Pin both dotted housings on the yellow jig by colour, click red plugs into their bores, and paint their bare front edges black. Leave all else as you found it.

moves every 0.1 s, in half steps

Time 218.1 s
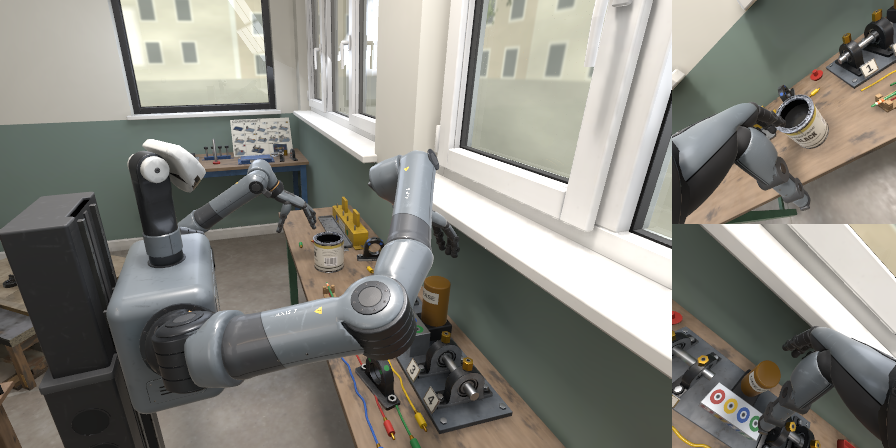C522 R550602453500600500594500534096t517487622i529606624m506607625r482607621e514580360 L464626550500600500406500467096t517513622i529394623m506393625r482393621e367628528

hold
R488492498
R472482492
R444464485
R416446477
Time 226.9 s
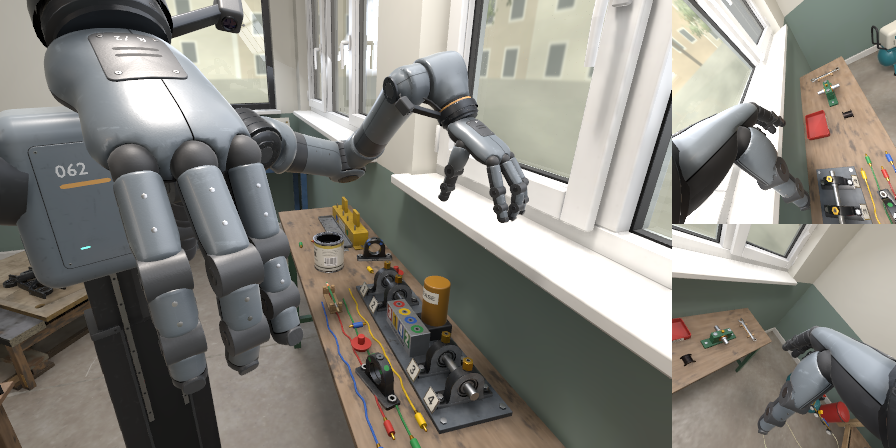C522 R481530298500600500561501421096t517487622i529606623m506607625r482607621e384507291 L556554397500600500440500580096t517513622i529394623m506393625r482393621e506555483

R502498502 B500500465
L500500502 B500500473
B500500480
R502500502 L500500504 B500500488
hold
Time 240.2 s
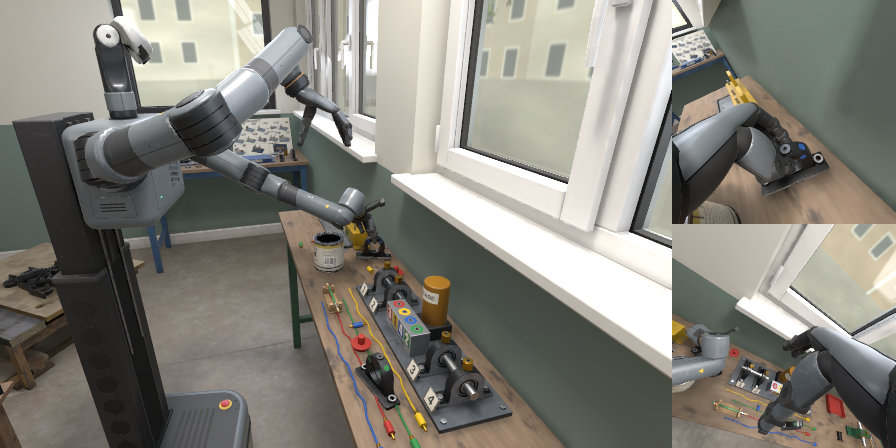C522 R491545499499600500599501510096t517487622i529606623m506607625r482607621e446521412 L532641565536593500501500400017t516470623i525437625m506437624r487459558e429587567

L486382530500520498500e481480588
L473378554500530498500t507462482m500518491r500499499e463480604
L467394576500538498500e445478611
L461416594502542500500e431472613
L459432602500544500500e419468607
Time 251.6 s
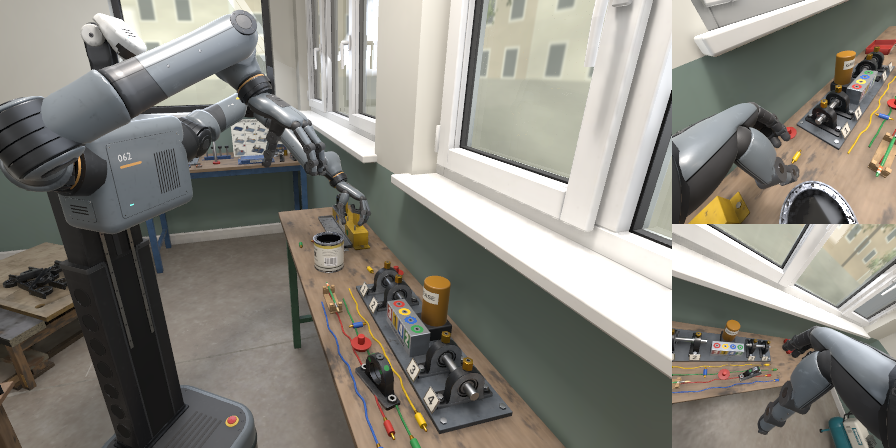C522 R477545434499600500593501462096t517487622i529606623m506607625r482607621e399522379 L512620545490593464403499523039t517481624i526426625m506426625r487460566e423527600

B500500463
R500500506 L498500504 B500500476
L498500506 B500500490
R502498506 L500500506
hold
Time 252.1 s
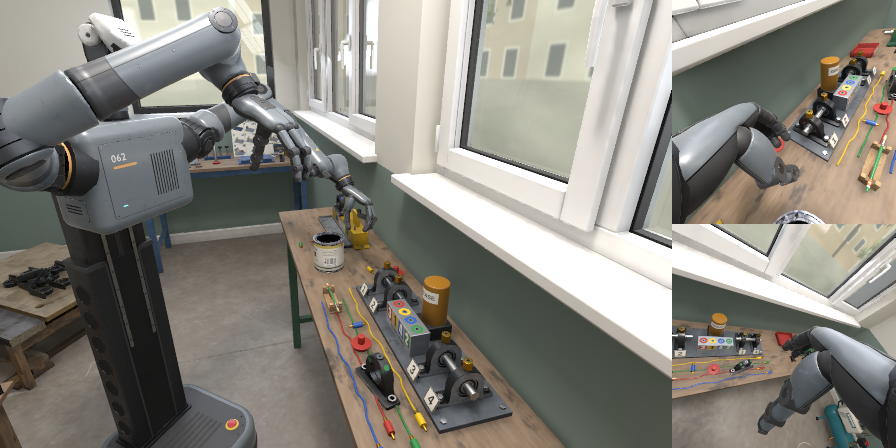C522 R473545427499600500590501456096t517487622i529606623m506607625r482607621e390522376 L515620536488593465404499529039t517481624i526426625m506426625r487460566e432525593

hold
hold
hold
L500494494500498500500t500502500i500498500m500498500
L500488490500496500500
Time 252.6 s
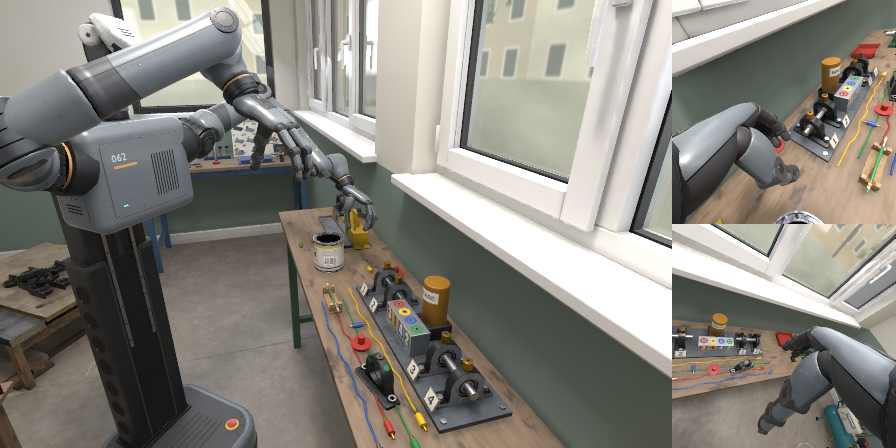C522 R473545427499600500590501457096t517487622i529606623m506607625r482607621e390521377 L515619535489593464404499527040t517482624i526425625m506425625r487460566e431524593

L500486482500494500500e506478486
L500488470500492500500e502502502
L499488446500488500500e486570536
L501488426500482500500e481634552
L505488400500478498500e504666528
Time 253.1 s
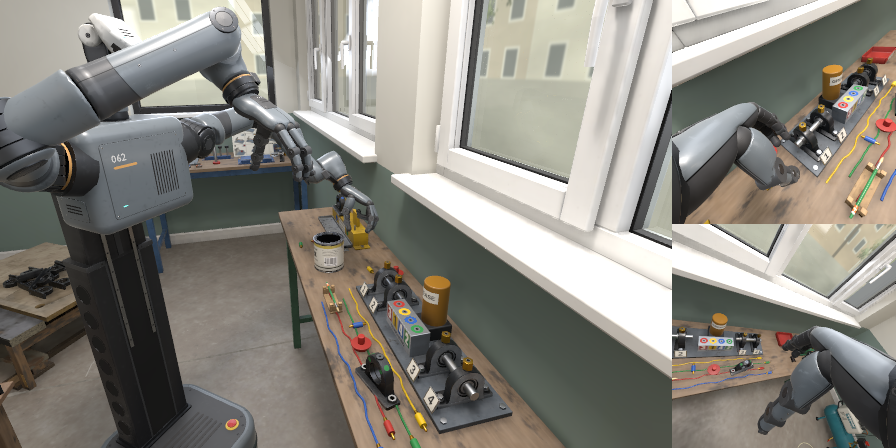C522 R473545427499600500590501457096t517487622i529606623m506607625r482607621e390522377 L515616521493593464401498516042t516483623i526424625m506424625r487460566e430536598

L505492376500476498500
L506496364500476498500
L506498364500476500500
L504502364500476500500
L501504366500478498500
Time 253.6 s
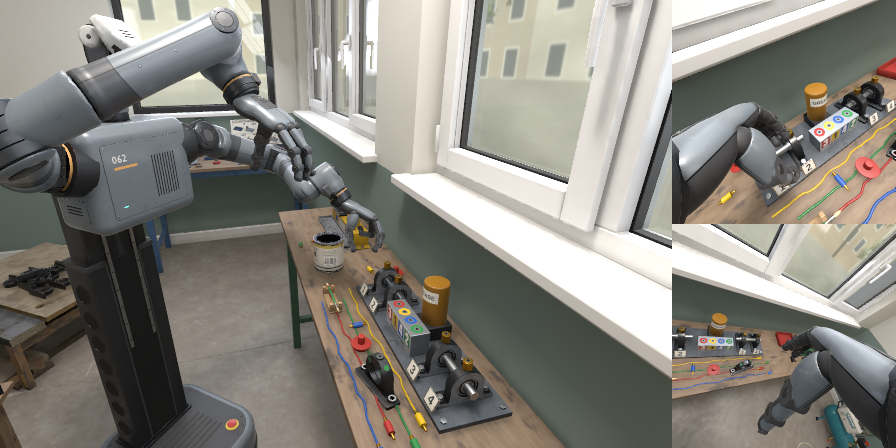C522 R473545427499600500590501457096t517487622i529606623m506607625r482607621e390522377 L518616484501593463400499493042t517483623i526424625m506424625r487460566e444575583

L501508368498478498500
L501512368498478500500e547548369
L501516366500478500500e540532362
L501518366500478500500e528524358
L499522366500478500500e518514354
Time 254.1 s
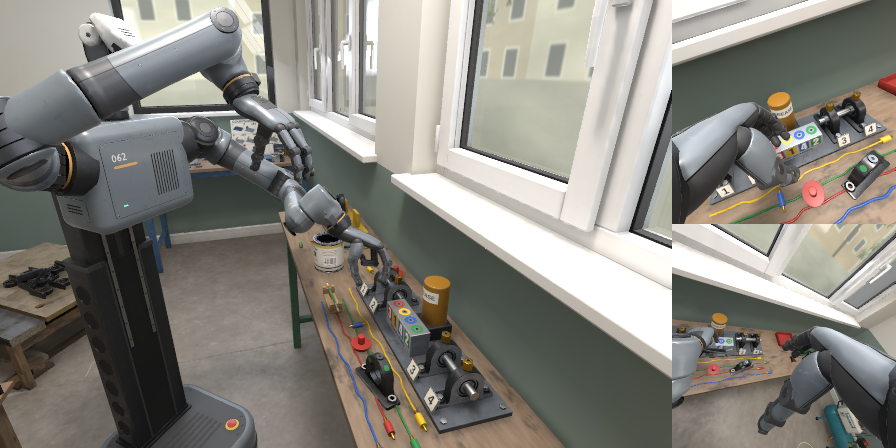C522 R473545427499600500590501456096t517487622i529606623m506607625r482607621e390521377 L519619447510593464404499472042t517483623i526424625m506424625r487460566e457588546

L501526368500476498500e506502352
L501536372500476498500e492492352
L501542382500478500500
L501544408498482500500
L501544438498484500500e475478414
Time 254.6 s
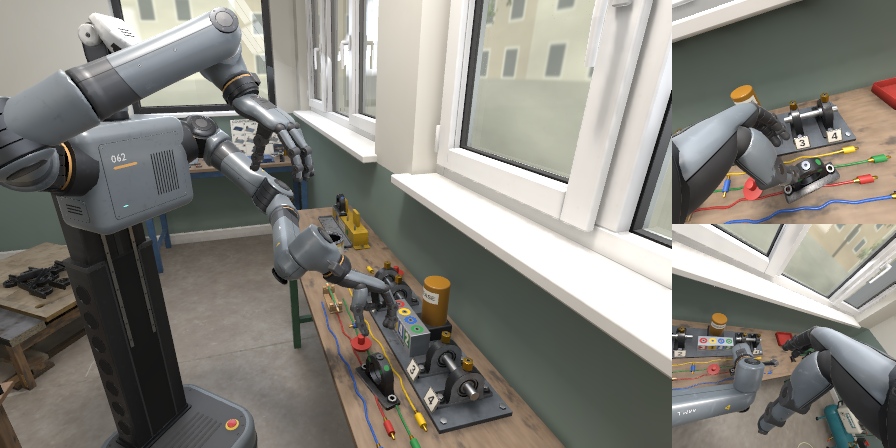C522 R473545427499600500590501457096t517487622i529606623m506607625r482607621e390521377 L520629416518593467411500454042t517483623i526424625m506424625r487460566e454585507

L500538468
L502528490
L502518500
L500508500
L500504500
